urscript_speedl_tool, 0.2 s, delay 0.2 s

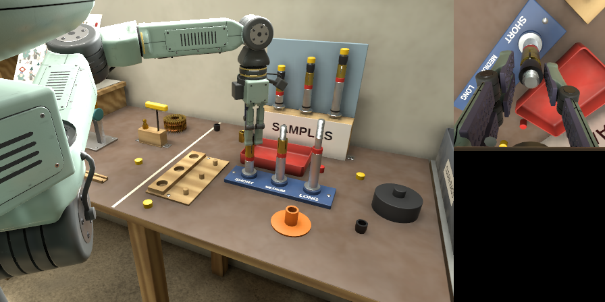R 58 341 737, 0 100 -1, -24 0 97, 32. Base. Camera 1236, 0 47 88, 100 1 0

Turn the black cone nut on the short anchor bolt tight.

speedl(in_tool([0.000, 0.001, -0.002, -0.01, -0.01, -2.08]), a=5)
rq_move(188)
set_base([0.000, 0.000, 0.00])
